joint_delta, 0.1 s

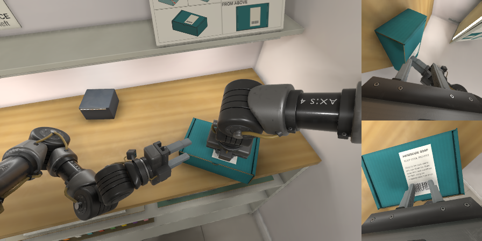R joints 111 7 -120 104 -60 -2 4, 540 -74 945, 26 0 -96, 2 -100 0, 35. L joints 52 29 -106 137 69 -54 -70, 478 35 989, 80 -56 -21, 26 1 97, 50. Torso joints 726. Base. Camera 226 -60 1471, 57 24 -79, 37 -93 -2

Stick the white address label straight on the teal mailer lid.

R518506510505491517500540 L498499502502503499494500 B500500500
